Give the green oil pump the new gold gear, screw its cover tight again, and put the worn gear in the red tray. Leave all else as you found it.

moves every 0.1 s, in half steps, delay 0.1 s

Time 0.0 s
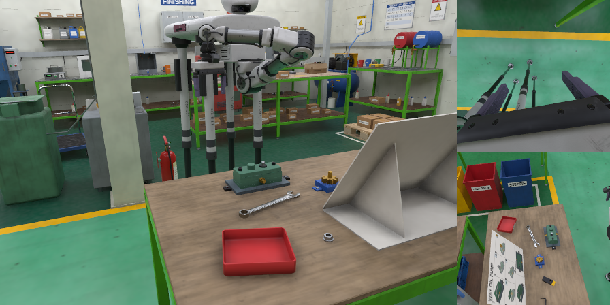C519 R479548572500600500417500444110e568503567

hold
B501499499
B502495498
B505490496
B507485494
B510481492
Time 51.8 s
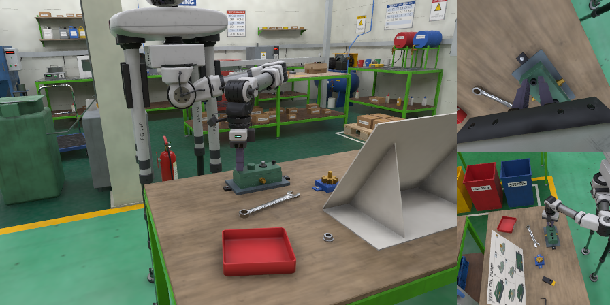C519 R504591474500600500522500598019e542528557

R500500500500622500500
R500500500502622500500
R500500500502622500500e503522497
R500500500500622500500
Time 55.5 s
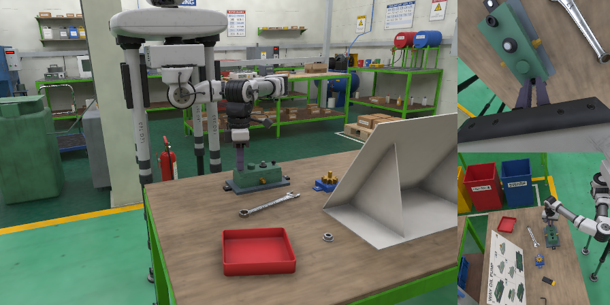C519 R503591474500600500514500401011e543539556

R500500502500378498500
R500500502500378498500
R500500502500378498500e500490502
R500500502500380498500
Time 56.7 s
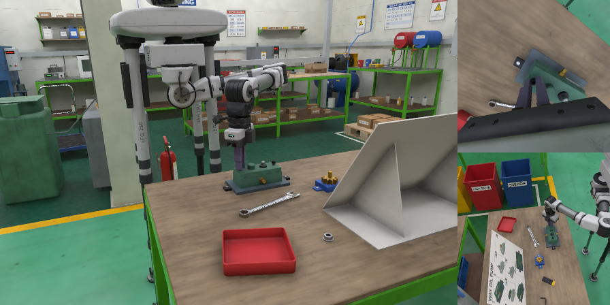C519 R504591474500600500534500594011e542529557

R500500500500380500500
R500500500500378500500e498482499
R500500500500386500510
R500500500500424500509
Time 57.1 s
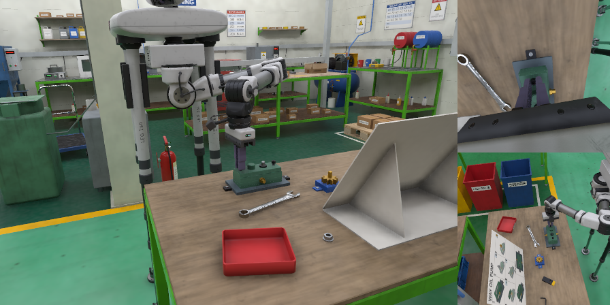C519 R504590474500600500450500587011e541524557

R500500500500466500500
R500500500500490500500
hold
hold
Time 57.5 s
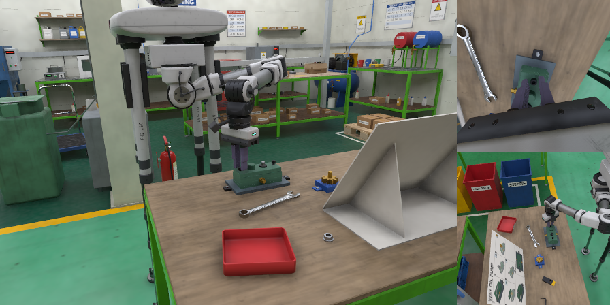C519 R504590474500600500430500571020e541522556

hold
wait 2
R500500500500548500500
R500500500500598500500
R500500500500620500500
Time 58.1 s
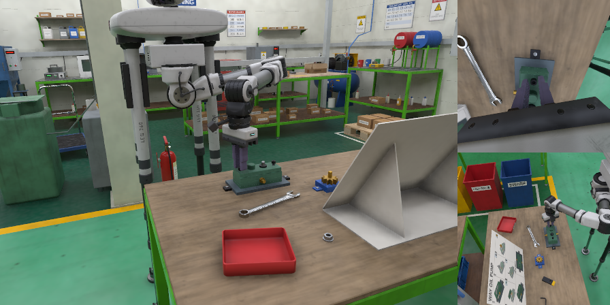C519 R504590474500600500448500585020e541523556

R500500502500622500500e505528503
R500500500500622500500
R502500500502620500500
R500500500502620500500
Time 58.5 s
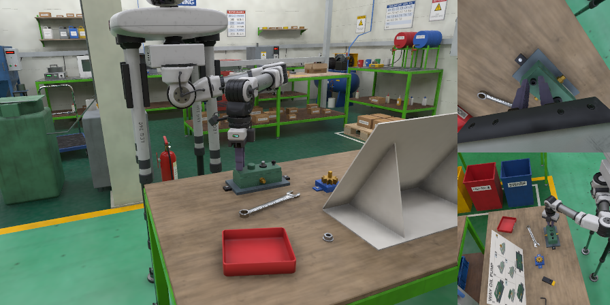C519 R504590474500600500533500594020e542528557

R500500500500622500500
R500500500500622500500e502524500
R500500500500622500500
R500500500500620500500
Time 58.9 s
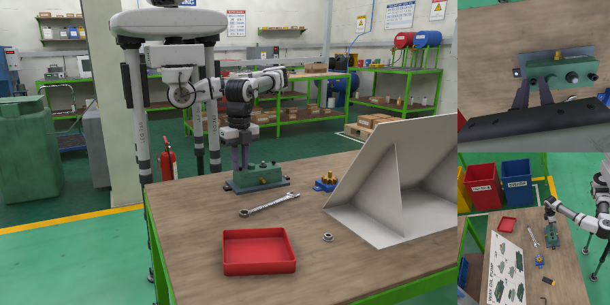C519 R504590474500600500594500535020e542532556

R500500500500620500500
R500500500502622500500
R500500500502622500500
R500500500500622500500
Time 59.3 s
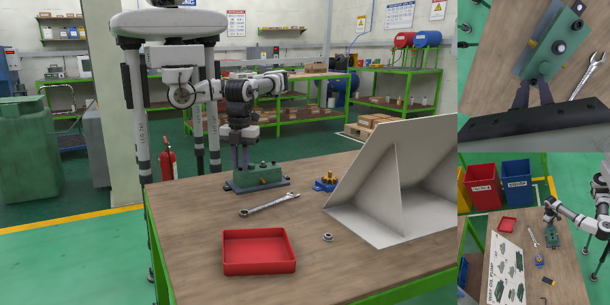C519 R504590474501600500586500449020e542535556

R500500500500620502500e502524501
R500500500502620500500
R500500500502622500500
R500502500500622500500
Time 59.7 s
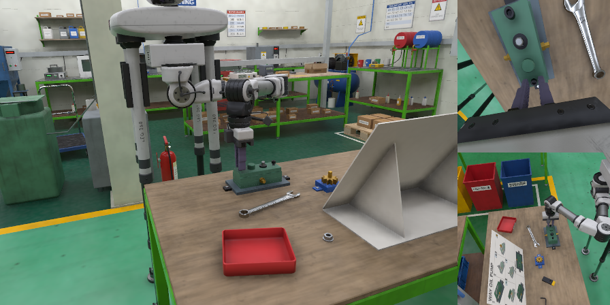C519 R504590474500600500516500401020e543539556

R500500500500620500500
R500500500502620500500e501516496
R500500500502622500500
R500500500500622500500
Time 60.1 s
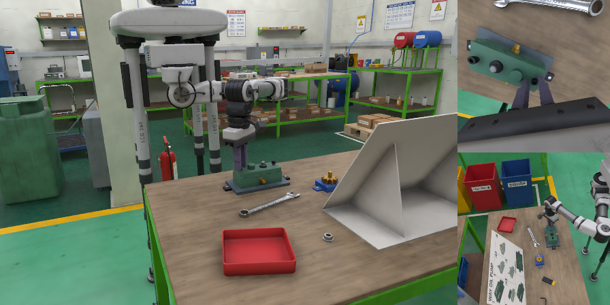C519 R504590474500600500434500425020e543541556

R500500500500622500500
R500500500502622500500
R500500500502614500481
R500500500500576500500
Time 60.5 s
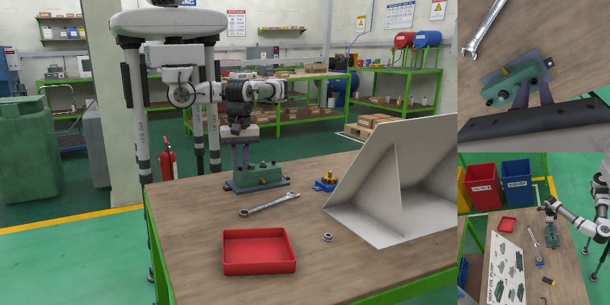C519 R504590474500600500400500503020e543543555

R500500500500534500500
hold
hold
hold
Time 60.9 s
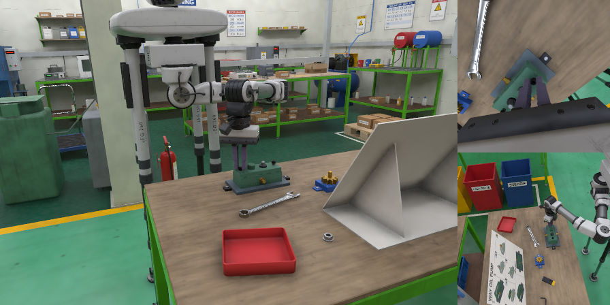C519 R504590474500600500404500527012e543543555

R500500500500500500500
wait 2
R500500500500452500500e500502498
R500500500498402500500
R502500500498380500500
R502500500500380500500
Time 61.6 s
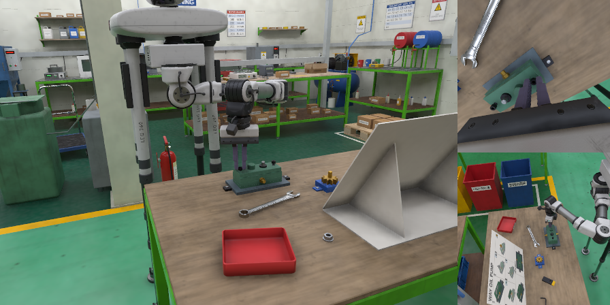C519 R504590474500600500400500494012e543543555

R502500500500378500500
R502500500500378500500e500494502
R502500500500378500500
R502500500500378498500
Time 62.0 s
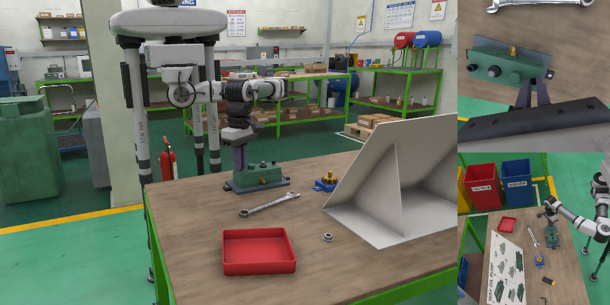C519 R503590474500600500441500419012e543541555

R502500500500378498500
R502500501500380500500
R502500501500380500500
R502500501500378498500e499488502
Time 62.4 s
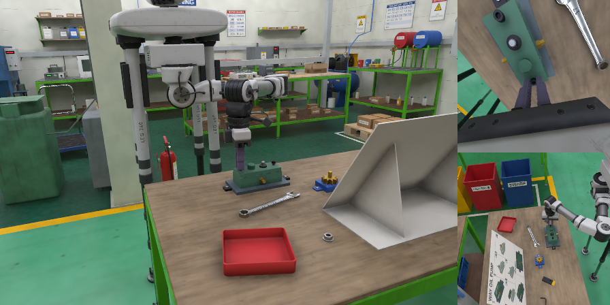C519 R503590474500600500525500403012e543538556

R502500501500378498500
R502500501500378498500
R502500501500380498500e500486502
R502500501500380498500
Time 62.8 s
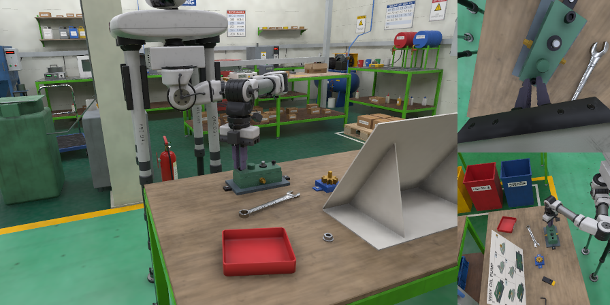C519 R503590474500600500591500458012e542535556

R502500501500378498500
R500500502500378500500
R500500502500378500500
R500500502500380500500
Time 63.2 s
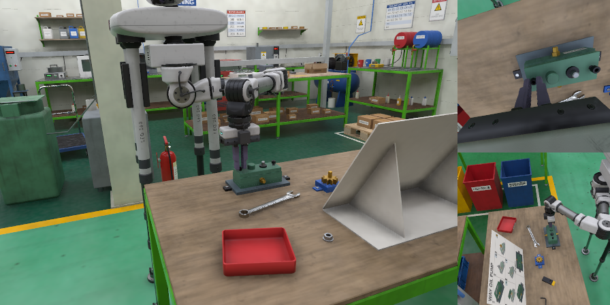C519 R504590474500600500590500543012e542532556

R500500502500380500500
R500500502500378500500
R500500502500378500500
R500500502500378500500e497482503
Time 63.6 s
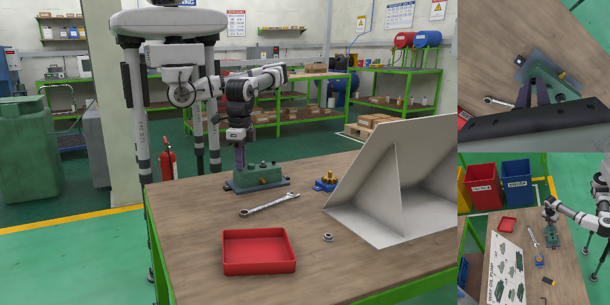C519 R504590474500600500524500597012e542527557

R500500500500380500500
R500500500500386500510
R500500500500424498507
R500500500500466498500
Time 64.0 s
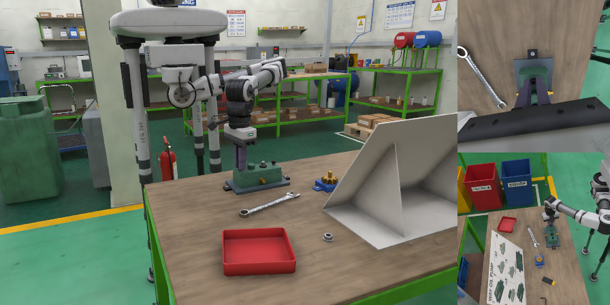C519 R504590474500600500442500582012e541523557

R500500500500490500500
hold
hold
hold
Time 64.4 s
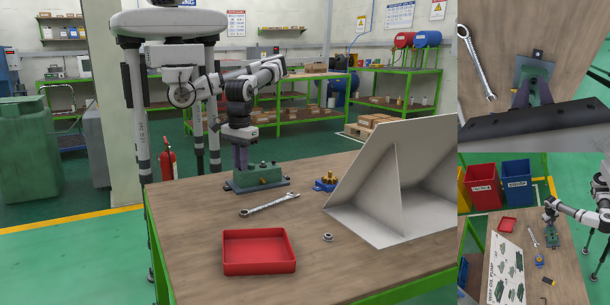C519 R504590474500600500430500571019e540522557

hold
hold
R500500500500550500500
R500500500500598500500e504524501
R500500500500620500500
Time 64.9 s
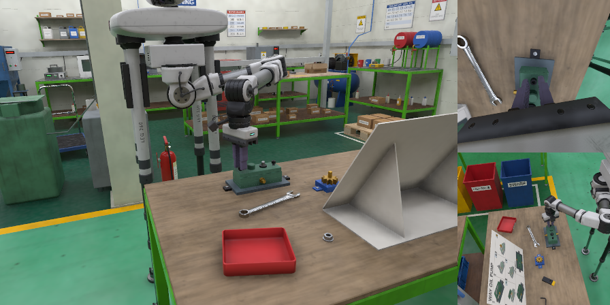C519 R504590474500600500449500586019e541522557

R500500500500620500500
R500500500500620500500
R500500500502622500500e505526497
R500500500502622500500
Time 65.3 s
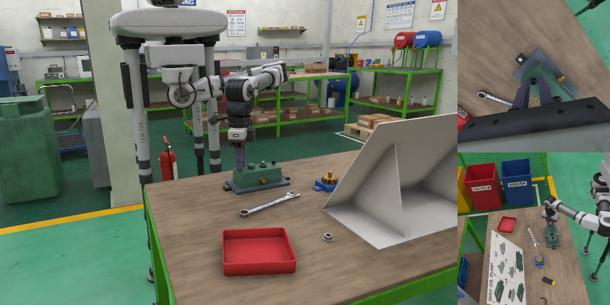C519 R504590474500600500533500595019e542527557

R500500500500622500500
R500500500500620500500
R500500500500620500500
R500500500500622500500e502524500
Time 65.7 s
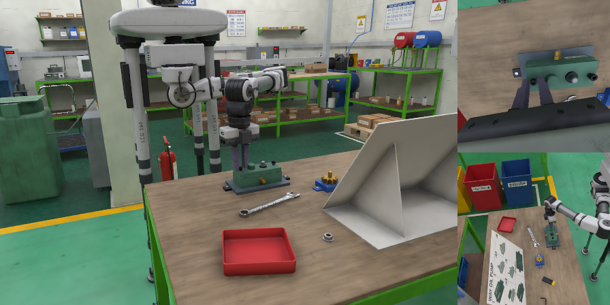C519 R504590474500600500594500535019e542532556

R500500500500622500500
R500500500502622500500
R500500500502620500500
R500500498500620500500
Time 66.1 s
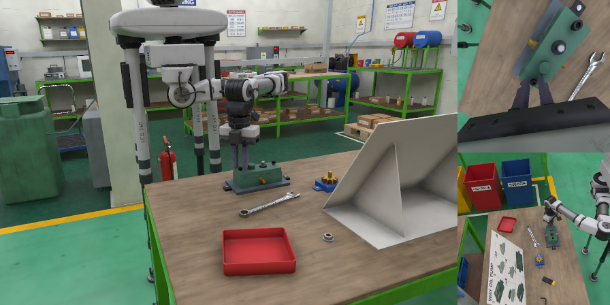C519 R504590474500600500586500449019e543536556

R500500500500622500500e500516498
R500500500502622500500
R500500500502622500500
R500500500500620500500
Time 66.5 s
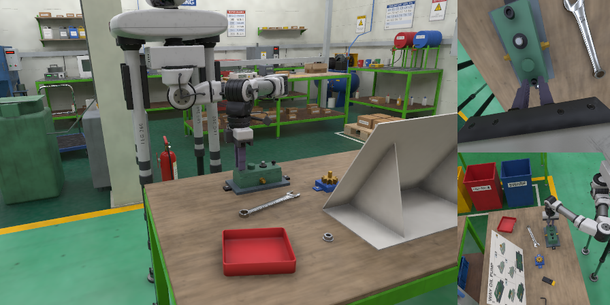C519 R504590474500600500516500401019e543539556

R500500500500620500500
R500500500502622500500
R500500500502622500500
R500500500502620500500
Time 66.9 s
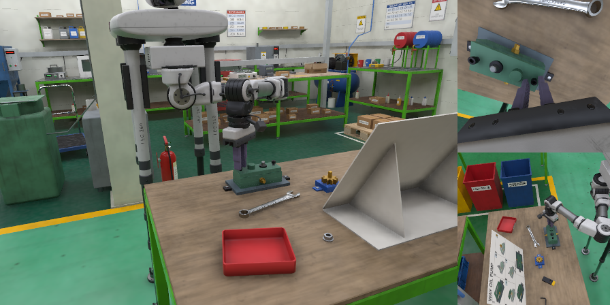C519 R504590474500600500434500425019e543541556

R500500500500620500500
R500500500500622500500e500520500
R500500500502614500481
R500500500502576500500
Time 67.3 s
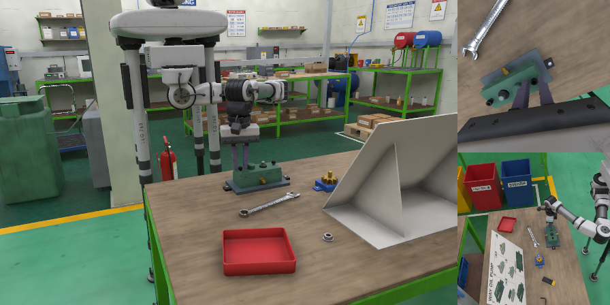C519 R504590474500600500400500503019e543544555

R500502500500534500500
R500500500500510500500
hold
hold
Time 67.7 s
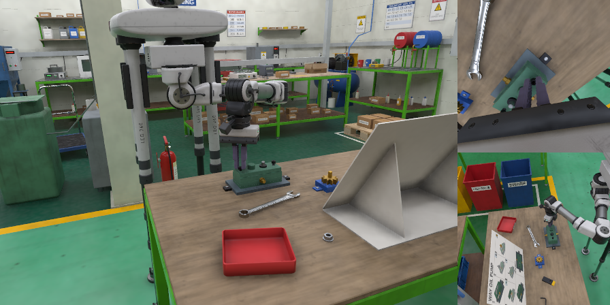C519 R504590474500600500404500528011e543544555

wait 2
R500500500500450500500
R500500500500402500500
R500500500500382500500
R502500500500380500500
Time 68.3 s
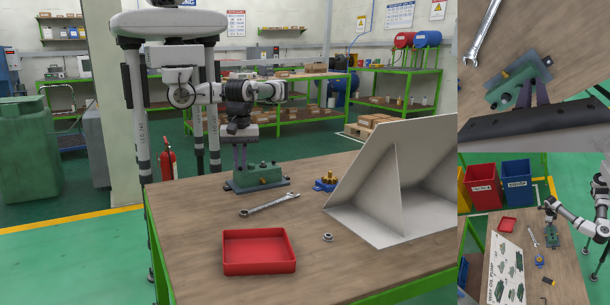C519 R504590474500600500400500494011e543543555

R502500500498378500500e500494502
R502500500498378499500
R502500500500378498500
R502500500500378500500
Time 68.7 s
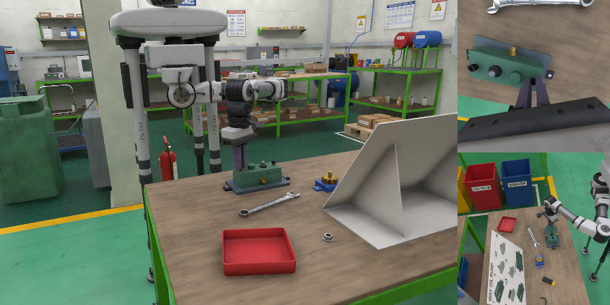C519 R504590474500600500441500419011e543541555

R502500500500380500500
R502500500500380498500e500492500
R502500501500378498500
R502500501500378498500
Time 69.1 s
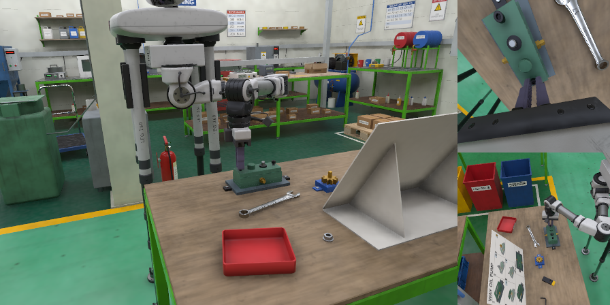C519 R504590474500600500525500403011e543539556

R502500501500378498500
R502500501500380498500
R502500501500380498500
R502500501500378498500
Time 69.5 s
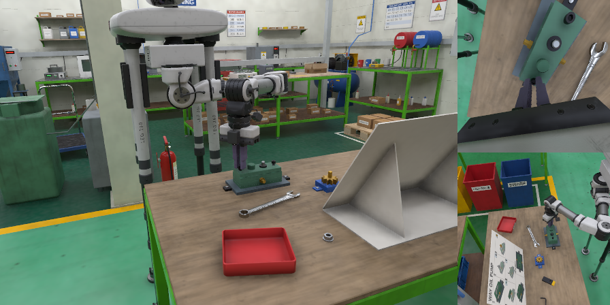C519 R504590474500600500591500457011e543535556

R502500501500378498500e498486500
R500500502500378498500
R500500502500378498500
R500500502500380498500
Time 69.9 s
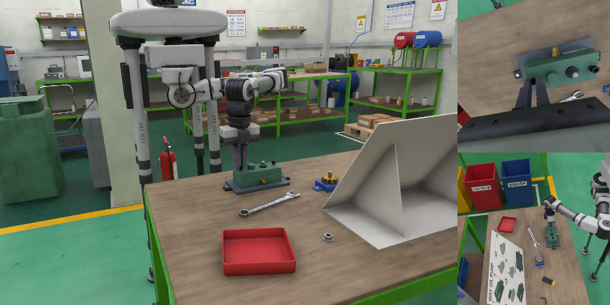C519 R504590474500600500590500543011e542532556

R500500502500380500500
R500500502500378500500e499486502
R500500502500378500500
R500500500500380500500
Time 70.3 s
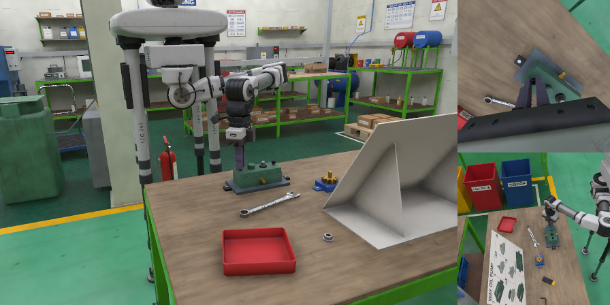C519 R504590474500600500524500597011e542528557

R500500500500380498500
R500500500500386498510
R500500500500424500509
R502500500500466500500
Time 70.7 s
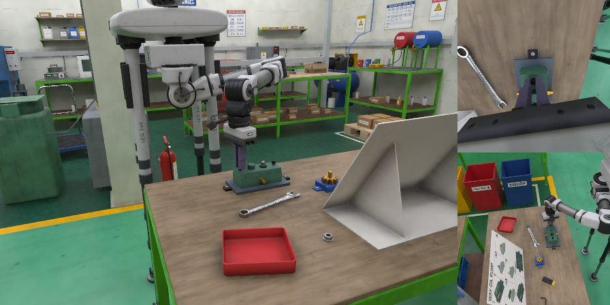C519 R504590474500600500442500582011e541523557

R502500500500490500500
R500500500
hold
hold
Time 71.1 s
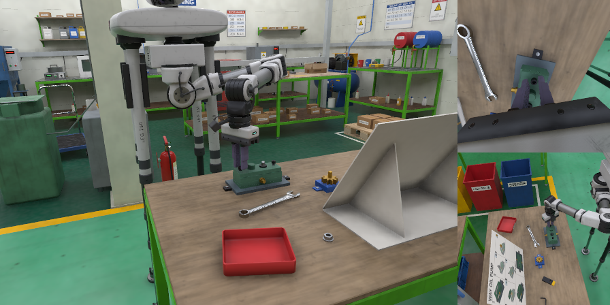C519 R504590474500600500430500571020e540521557

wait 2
R500500500500548500500
R500500502500598500500e504526501
R500500500500620500500
R500500500500620500500
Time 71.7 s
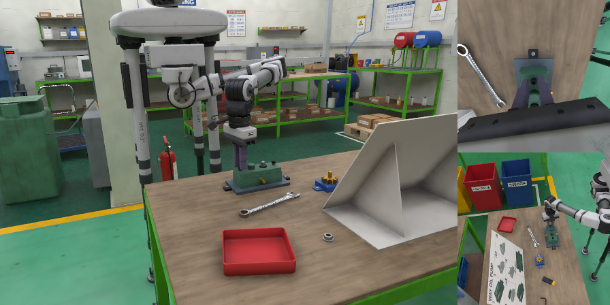C519 R504590474500600500458500591020e541524557

R500500500500620500500
R500500502502622500500
R500500500502622500500e505528497
R500500500500622500500
